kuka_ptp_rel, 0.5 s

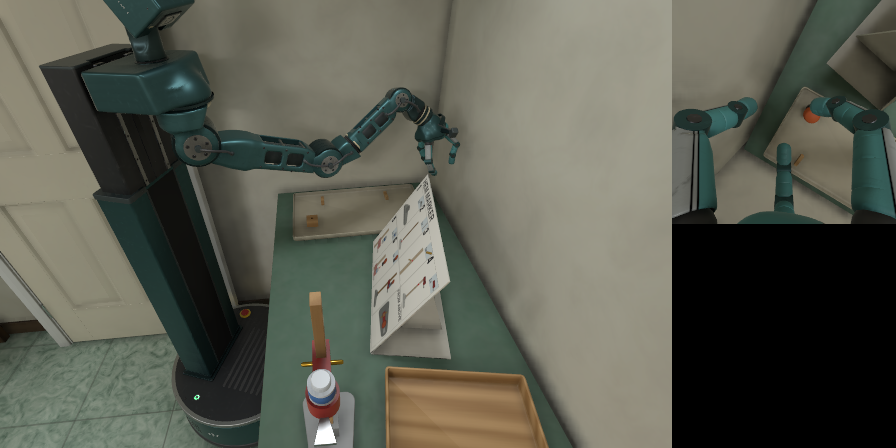R joints -38 62 64 -21 -73 -164, 645 365 965, 29 2 -96, -91 -29 -28, 65, tips 0 -41 152, 35 20 152, -35 20 152. Torso joints 533. Base. Camera 624 -687 1517, -23 76 -61, 96 26 -4

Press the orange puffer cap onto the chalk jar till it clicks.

PTP_REL {A1 -3.55, A2 -8.52, A3 -2.11, A4 -1.27, A5 3.10, A6 2.68}
GRIP(65.0)
